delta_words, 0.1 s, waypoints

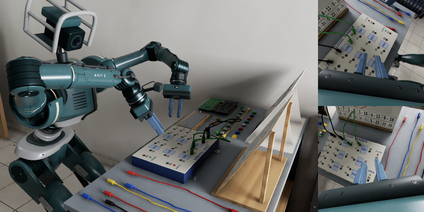R 4 428 898, 55 83 0, 0 0 -100, 22. L 65 450 1085, -12 78 -62, -98 1 21, 22. Base. Camera 600, 0 36 93, 100 0 0

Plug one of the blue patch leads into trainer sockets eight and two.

R left 30 up 30 near 20 cw 4 tipleft 9 L left 35 away 10 tipnear 1 cw 6 B500500500
